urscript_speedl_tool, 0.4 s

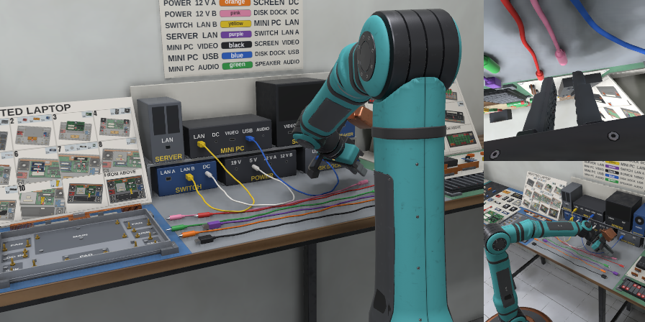R 307 369 1326, 63 63 46, -59 0 80, 20. Camera 415, -1 24 97, 100 4 0

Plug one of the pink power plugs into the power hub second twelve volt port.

speedl(in_tool([0.014, 0.003, 0.021, 0.04, -0.13, 0.03]), a=5)
rq_move(210)
